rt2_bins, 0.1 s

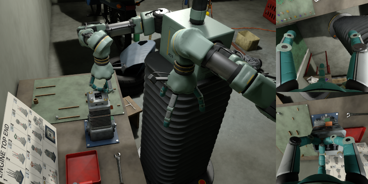R 436 -67 231, 0 0 -100, 80 60 0, 8, tips 0 -12 132, 11 6 132, -11 6 132. L 339 302 386, 0 0 -100, 0 -100 0, 142, tips 0 82 147, 71 -41 147, -71 -41 147. Base. Camera 790 778 971, -41 -66 -63, -86 51 3

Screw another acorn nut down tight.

0 128 128 128 128 128 139 242 128 126 129 130 130 130 125 129 130 128 128 128 128 128 128 0 128 128 128 128 128 128 128 128 128 128 128 128
